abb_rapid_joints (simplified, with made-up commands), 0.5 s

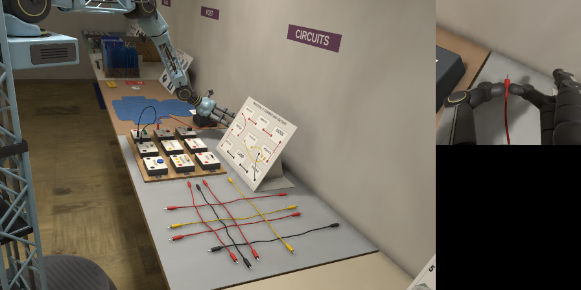R joints -9 86 -11 68 51 -25 52, 995 -64 76, 69 -36 -62, -22 -93 29, 4, tips 0 -17 157, 30 98 176, 0 10 161, -30 107 170. Torso joints 807. Base. Camera -431 -1201 712, 72 58 -39, 65 -76 8
MoveAbsJ [-9.4,86.1,-10.8,68.3,51.5,-25.3,52.1], v10, fine, tool0;
g_MoveTo 3.9;
Set_thumb [0.0,-17.3,157.5];
Set_index [30.3,97.9,175.5];
Set_middle [0.0,9.9,161.4];
Set_ring [-30.3,107.1,170.4];
Set_torso [807.3];
Set_base [0.0,0.0,0.0];

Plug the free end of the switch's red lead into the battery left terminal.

MoveAbsJ [-20.7,78.3,-18.7,76.7,88.2,-24.1,8.8], v200, fine, tool0;
g_MoveTo 0.0;
Set_thumb [0.0,-1.8,148.1];
Set_index [30.3,98.0,175.3];
Set_middle [0.0,-17.1,140.4];
Set_ring [-30.3,102.8,173.1];
